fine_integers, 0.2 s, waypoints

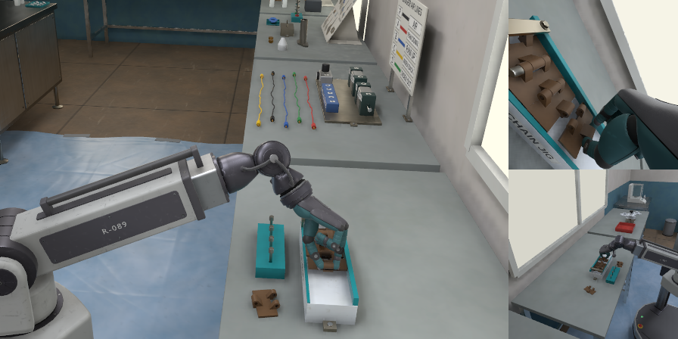R 383 -489 950, -33 -21 -92, 50 -87 2, 0, tips 15 38 121, 15 67 123, 7 33 72, -8 29 65, -18 30 58. Base. Camera -465 -793 1583, 78 44 -44, 50 -86 4
38340,-48894,94988,28653,7541,-5704,0,1541,3779,12116,1514,6722,12255,692,3253,7195,-818,2921,6464,-1770,3045,5775,0,0,0

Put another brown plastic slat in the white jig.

38534,-48750,94240,28652,7541,-5696,4,1621,4411,11904,1605,6077,12167,675,3250,7188,-868,2893,6383,-1638,3066,5827,13,33,-7
